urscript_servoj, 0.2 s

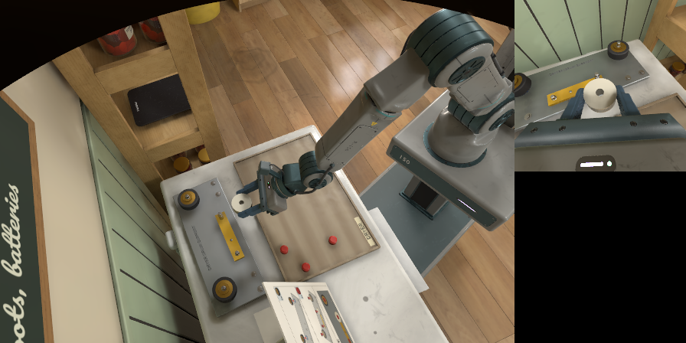R joints 10 35 -11 119 -159 26 -5, 620 -253 86, 66 -47 -59, -58 -81 1, 51. Torso joints 520. Base. Camera 799 108 919, -28 -42 -86, -75 66 -8
servoj([0.1799, 0.6110, -0.1946, 2.0685, -2.7697, 0.4616, -0.0817])
rq_move(137)
set_torso([0.520])
set_base([0.000, 0.000, 0.0000])

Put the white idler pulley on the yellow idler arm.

servoj([0.1982, 0.6115, -0.1756, 2.0623, -2.7620, 0.4615, -0.0977])
rq_move(160)
set_base([0.000, 0.000, -0.0003])
